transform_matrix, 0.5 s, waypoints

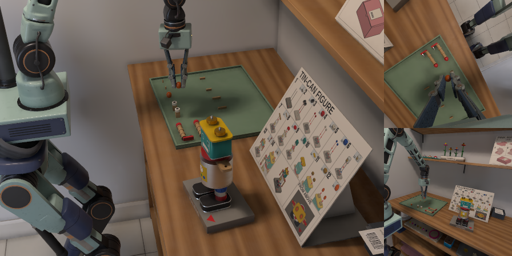R 444 36 159, 1 0 -100, -97 24 -1, 16. Base. Camera 222 -1551 1012, 14 83 -54, 98 -18 -4
matrix: -0.235 -0.972 0.007 0.444 -0.972 0.235 0.004 0.036 -0.006 -0.006 -1.000 0.159; gripper: 0.016
base: 0.000 0.000 0.000

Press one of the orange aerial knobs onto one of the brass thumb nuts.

matrix: -0.295 -0.956 0.000 0.456 -0.956 0.295 -0.001 -0.138 0.001 0.000 -1.000 0.253; gripper: 0.000
